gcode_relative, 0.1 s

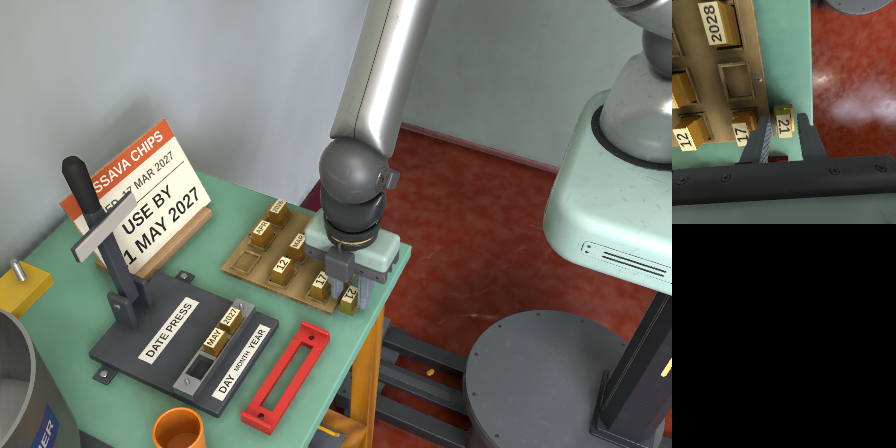R 341 372 30, 0 0 -100, -100 2 0, 29. Camera 114 899 767, 29 -62 -72, -90 -43 0

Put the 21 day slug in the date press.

G91 G1 X0.0 Y0.0 Z0.0 A0.0 B0.0 C0.0 S0.0
